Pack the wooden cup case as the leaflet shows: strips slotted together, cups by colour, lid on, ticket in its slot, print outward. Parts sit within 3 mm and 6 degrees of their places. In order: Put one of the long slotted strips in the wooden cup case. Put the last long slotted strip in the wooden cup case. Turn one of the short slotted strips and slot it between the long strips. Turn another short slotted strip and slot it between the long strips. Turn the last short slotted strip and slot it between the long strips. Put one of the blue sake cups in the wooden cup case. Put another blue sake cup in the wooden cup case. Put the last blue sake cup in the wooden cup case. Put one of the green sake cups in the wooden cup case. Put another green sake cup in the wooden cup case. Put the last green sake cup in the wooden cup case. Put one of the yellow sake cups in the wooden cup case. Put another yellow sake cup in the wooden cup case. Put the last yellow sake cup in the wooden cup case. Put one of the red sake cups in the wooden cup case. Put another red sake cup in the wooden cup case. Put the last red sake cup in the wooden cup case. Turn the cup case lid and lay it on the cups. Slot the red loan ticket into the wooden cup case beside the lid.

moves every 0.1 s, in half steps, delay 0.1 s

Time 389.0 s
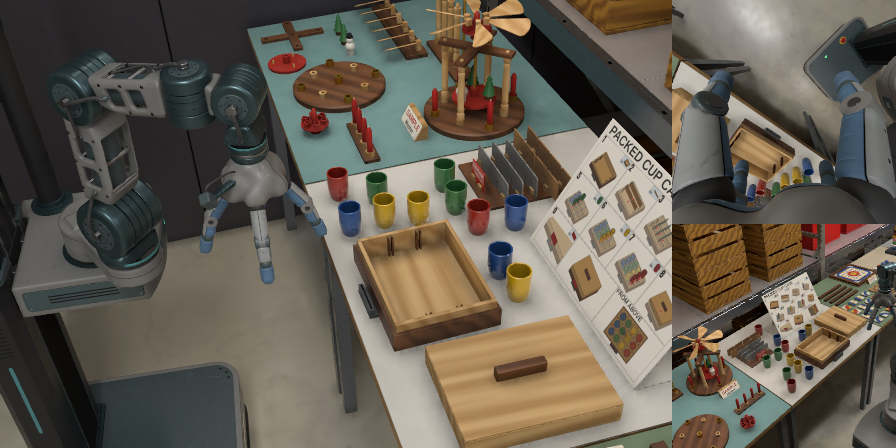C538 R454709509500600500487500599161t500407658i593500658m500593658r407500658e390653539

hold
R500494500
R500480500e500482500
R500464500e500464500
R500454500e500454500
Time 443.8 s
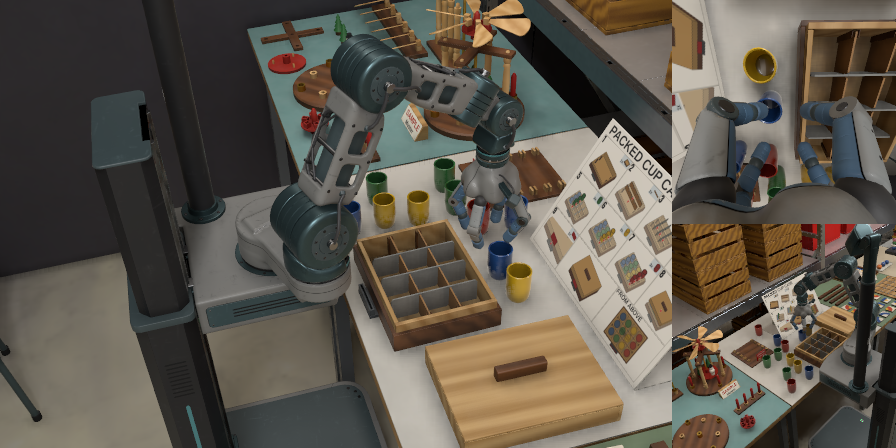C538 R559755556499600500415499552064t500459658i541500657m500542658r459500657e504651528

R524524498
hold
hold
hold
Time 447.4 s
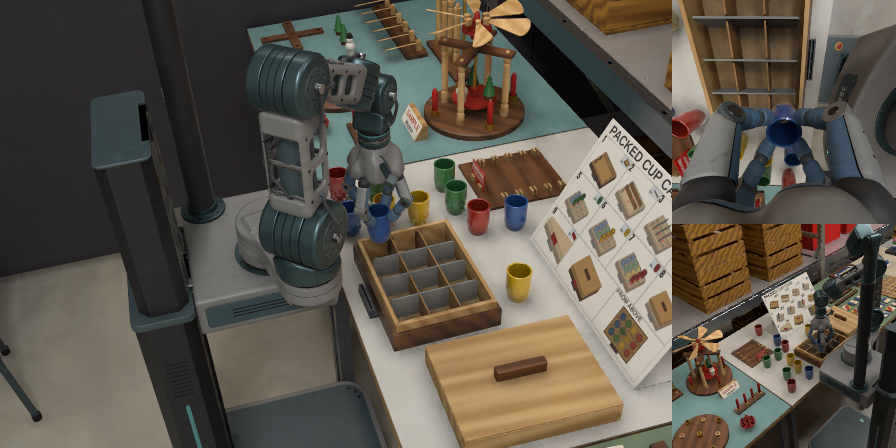C538 R502744566500600500414500551041t500470657i530500657m500530658r470500657e472642512

R500522503501502502500
R500548503504502502500
R501570502
R500576500501500502500
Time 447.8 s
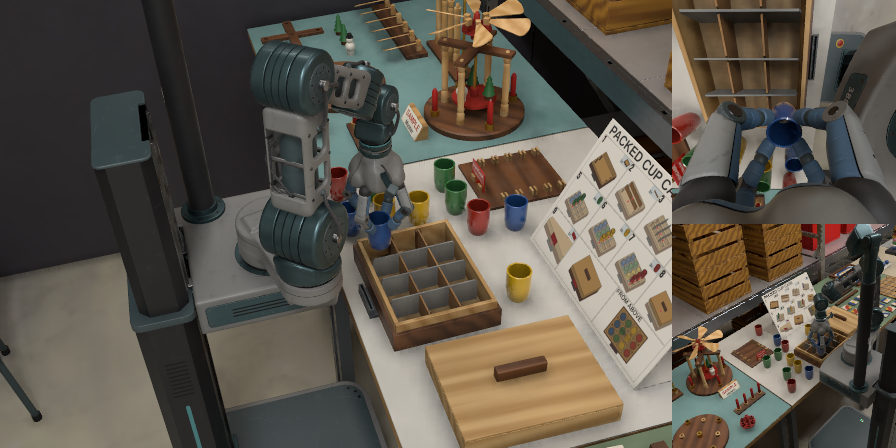C538 R502753566499600502414498551041t500470657i530500657m500530658r470500657e475642517

R499564498e522510544
R499546498
R500522500
hold
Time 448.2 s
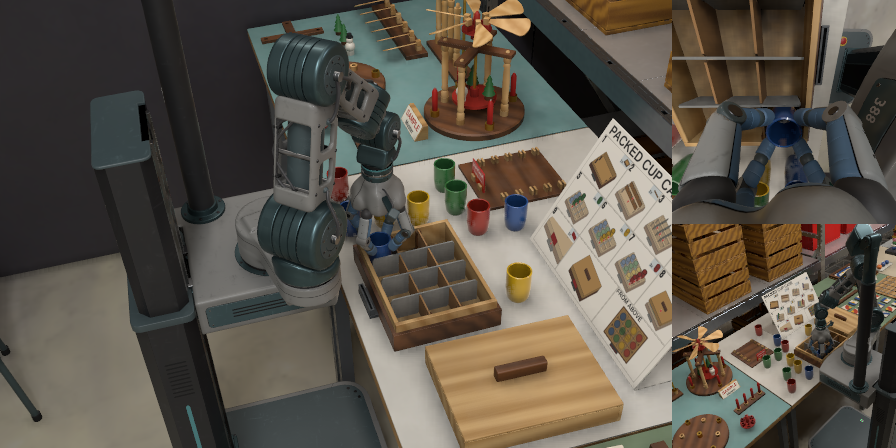C538 R502763566498600501414498551041t500470657i530500657m500530658r470500657e479644525

hold
R499500498
hold
Rt500504499i494500498m500492498r507500498
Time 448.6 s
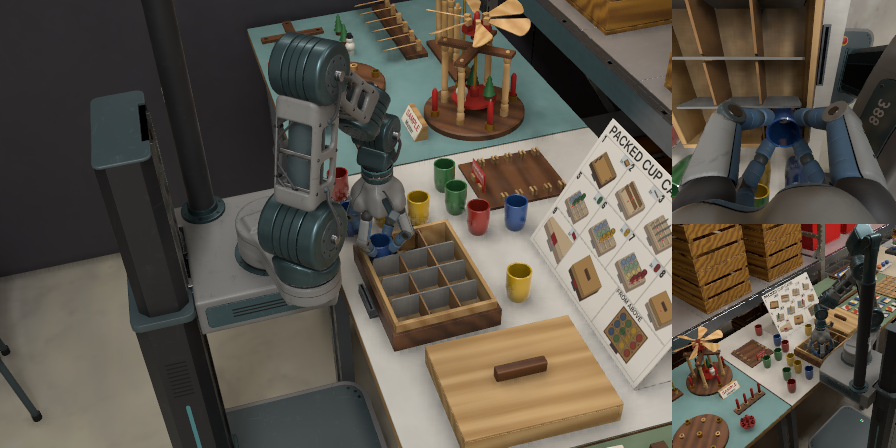C538 R502764566499600502414498551041t500470657i530500657m500530658r470500657e479644524

R501498502t500499500i499500500m500500501r499500500
Rt500498500i502500500m500502500r498500500
Rt500496500i504500500m500504500r496500500
R500488500t500490500i511500500m500511499r490500500
R504468502t500490500
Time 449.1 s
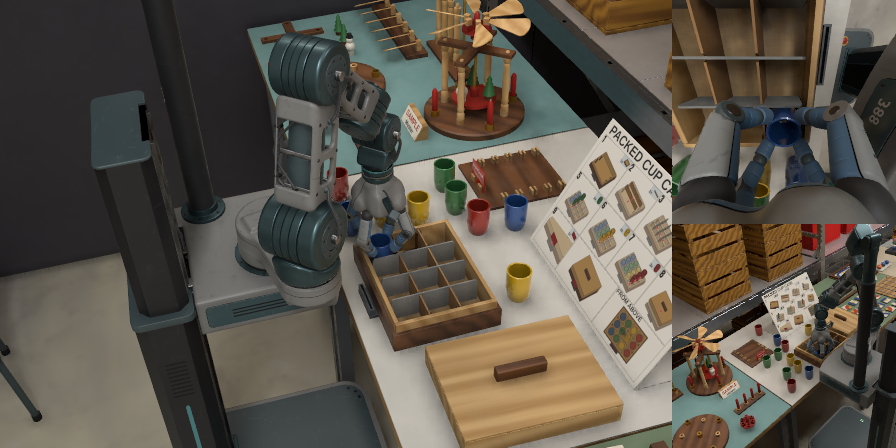C538 R503763566499600502414498551048t500467657i533500657m500533658r467500658e479644524

R522454507t500494500i506500500m500507499
R550450518i502500500
R576460530
R590476534
